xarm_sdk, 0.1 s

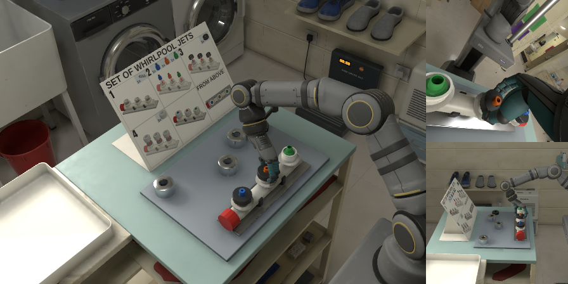R 462 -6 945, 1 -1 -100, -89 45 -1, 44, tips 13 12 104, 18 68 105, 4 69 105. Base. Camera -15 642 1849, 51 -49 -70, -73 -68 -6
arm.set_servo_cartesian([461.9, -5.8, 945.4, -179.5, -0.1, -116.5])
arm.set_gripper_position(467)
arm.move_thumb(12.8, 11.6, 104.5)
arm.move_index(18.4, 68.0, 105.3)
arm.move_middle(3.9, 69.0, 105.2)
base.move(0.0, 0.0, 0.0)

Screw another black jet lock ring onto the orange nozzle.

arm.set_servo_cartesian([460.3, -5.3, 944.1, -180.0, 0.0, -152.5])
arm.set_gripper_position(310)
arm.move_thumb(13.8, 25.8, 102.4)
arm.move_index(17.7, 59.7, 104.5)
arm.move_middle(3.2, 62.3, 104.3)
